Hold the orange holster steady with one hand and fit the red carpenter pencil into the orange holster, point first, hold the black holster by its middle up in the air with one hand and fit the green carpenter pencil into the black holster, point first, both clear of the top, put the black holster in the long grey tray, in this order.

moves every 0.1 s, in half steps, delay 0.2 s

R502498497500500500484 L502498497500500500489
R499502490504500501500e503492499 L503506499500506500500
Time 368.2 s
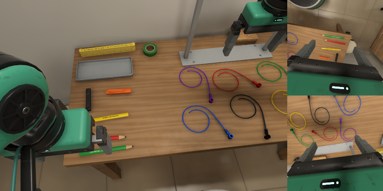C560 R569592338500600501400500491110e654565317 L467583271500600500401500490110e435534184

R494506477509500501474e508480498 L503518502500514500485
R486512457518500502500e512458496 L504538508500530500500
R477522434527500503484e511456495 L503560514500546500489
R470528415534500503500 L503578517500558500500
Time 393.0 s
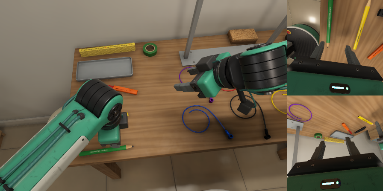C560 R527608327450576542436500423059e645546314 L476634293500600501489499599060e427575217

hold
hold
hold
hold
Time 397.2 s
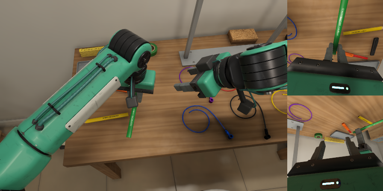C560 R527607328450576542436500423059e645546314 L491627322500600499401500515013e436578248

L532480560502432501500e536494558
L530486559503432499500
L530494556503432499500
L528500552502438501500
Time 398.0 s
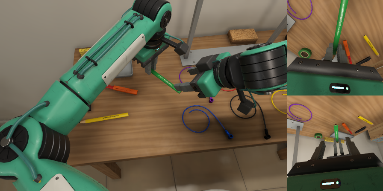C560 R527608328450576542436500423059e645546314 L503622347500600500433500426013e451577270

L501498498502500501500
hold
R503500499500500500480
R502506501
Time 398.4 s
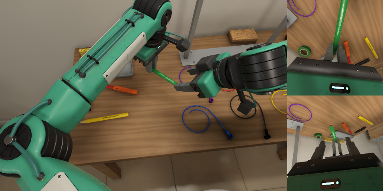C560 R527607327450576542436500423059e645546314 L503622348500600500437501423013e452578271

R501516506498500499476
R498532511
R496542517499500497500
R494542516
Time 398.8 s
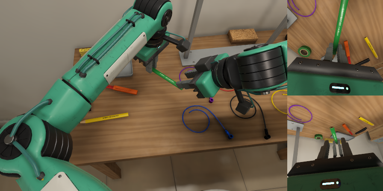C560 R527610329450576541436500423034e644547314 L503622348500600500436500423013e452577271

R495534511
R495522504
R496514502
hold
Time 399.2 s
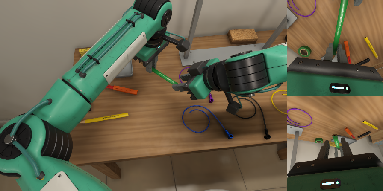C560 R525619332451577541436501423034e642552315 L503622348500600500436500423013e452577271

hold
R504496498500502500466
hold
hold
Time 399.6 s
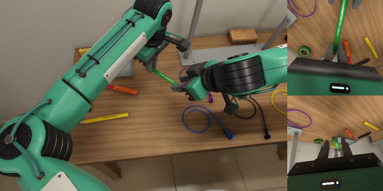C560 R525620332451577541436501423034e641554315 L503622348500600500436500423013e452577271

hold
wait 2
R503498499 L502498497500502500527
hold
hold
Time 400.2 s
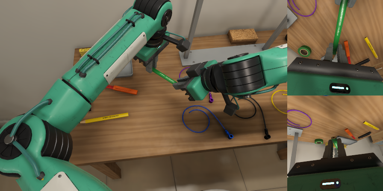C560 R525620332452577541436500423013e641554315 L503622348500600500437501422013e452578271

hold
L503490499
L503478499
L495460497500502500520
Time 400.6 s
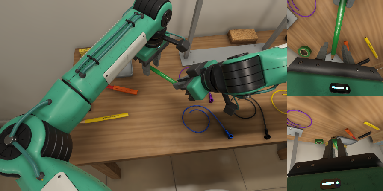C560 R525620332452577541435501424013e641554315 L503622348500600500436501423040e452578271

L483442493499506502500
L460442488499514502500
L435460483500526500500e474482471
L415496479500532500500e462492453
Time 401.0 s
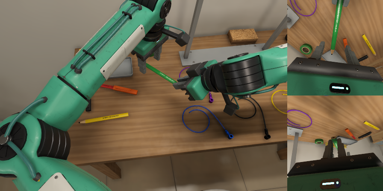C560 R525620332452577541435501424013e641554315 L501615347500600500435500424060e451575271

L406532475500536500500
L405554477500538500500
L405564477499538502500
L405564477499536502500
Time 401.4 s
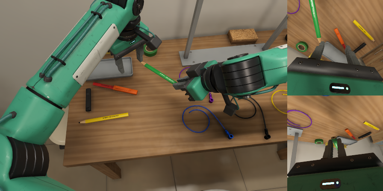C560 R525620332452577541435501424013e641554315 L484614343500600500419501441060e444573261

L407558477500536500500
L410550476500534500500e480510458
L415540479502532501500e482502462
L432528483502528501500
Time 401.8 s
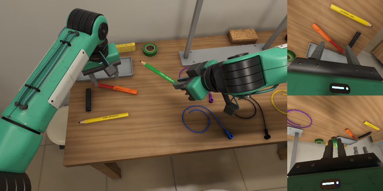C560 R525620332452577541435501424013e641554315 L463627338500600500406500466060e437578250

L451518487500520500500
L474506492500510500500
L491502496
hold
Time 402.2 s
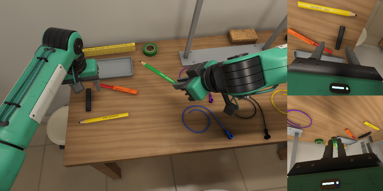C560 R525620332452577541435501424013e641554315 L448635334501600500401500485060e434578243

hold
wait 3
L504496498
hold
hold
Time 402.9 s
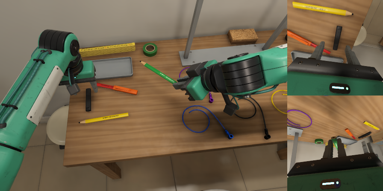C560 R525620332452577541435501424013e641554315 L446635334500600500401500486060e434579242

hold
L501504498500500500484
L498514499499500502476
L497530498
L494540498502500501500
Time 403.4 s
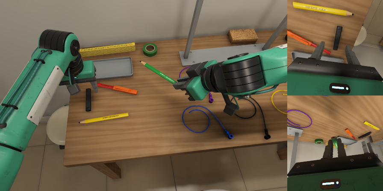C560 R525620332452577541435501424013e641554315 L446636334500600500401500486059e434579242

L494542498
L497538498500498500500
L501532498
L501524498
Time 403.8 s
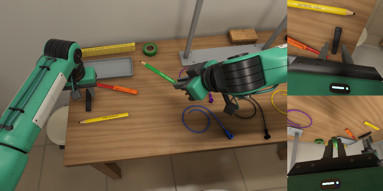C560 R525620332452577541435501424013e641554315 L445644334500600500401500486036e434581242

L501514498
L501508498
hold
hold
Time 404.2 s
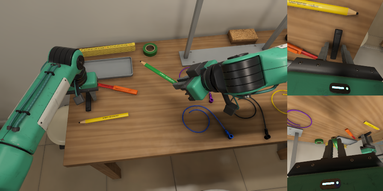C560 R525620332452577541435501424013e641554315 L445650334500600500401500486036e434583243

L502498497500500500464
hold
hold
L501500498
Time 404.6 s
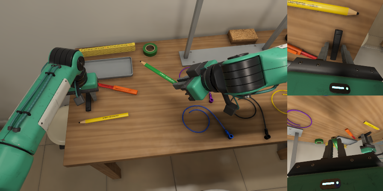C560 R525620332452577541435501424013e641554315 L445650334500600500401500486030e434583243

hold
hold
R501500498500498500500 L503488499
L505476503502498501500
R504498498501498503500 L516458516502490501500
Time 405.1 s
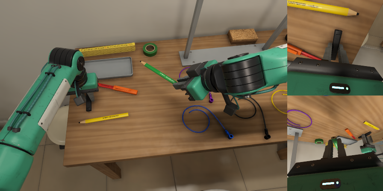C560 R525620332452577541436501424013e641554315 L445650334500600500401500486018e434583243

L532446528500480500500e514482536
L551438546500470500500e525486556
L564436559500462500500e536488572
L569438566500458500500
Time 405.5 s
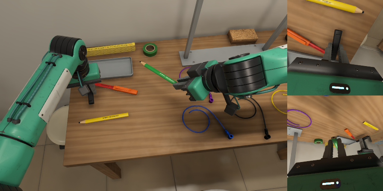C560 R525620332450577541437500423013e642554315 L449641339500600500403500475018e435581246

L570436568502456501500
L573438568502456501500
L572446565500458500500
L568464557500460500500
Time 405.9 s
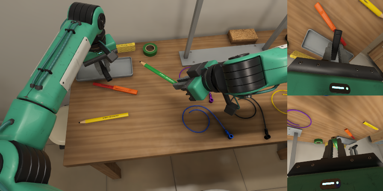C560 R525621332450577541437500423013e642554316 L462630352500600500414500450018e444578261

L563482547502466501500
L553494526502476501500e535492538
L540498505502486501500e516496516
L527498492
